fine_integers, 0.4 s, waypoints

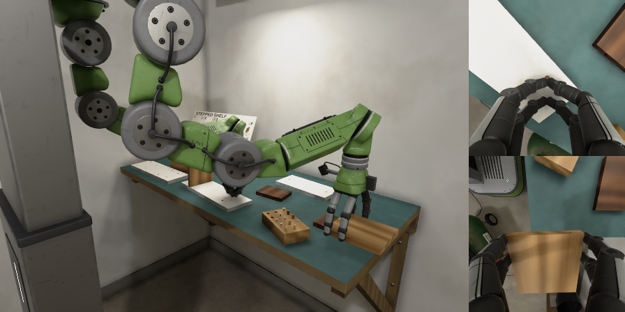R 458 -383 132, 0 0 -100, 100 2 0, 113, tips 19 -68 148, 18 62 148, -18 62 148, -18 -67 147. L 535 106 44, 3 1 -100, 65 -76 1, 0, tips 18 6 147, 18 -5 145, -18 -6 147, -18 6 147. Base. Camera -219 -672 503, 67 69 -28, 72 -69 0
45763,-38255,13158,21944,22421,40,11325,1887,-6755,14763,1842,6170,14759,-1842,6192,14758,-1842,-6665,14665,53500,10626,4423,29492,10790,425,0,1814,615,14652,1842,-549,14473,-1842,-554,14715,-1842,602,14693,0,0,0

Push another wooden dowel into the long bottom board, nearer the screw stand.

45913,-38210,13175,21941,22418,2,9853,1887,-3053,14973,1842,-441,13608,-1842,-425,13610,-1842,835,13366,53276,10659,3664,29521,10781,12,19,1817,-21,14389,1842,239,14315,-1842,387,14296,-1842,-376,14277,-11,-3,-1
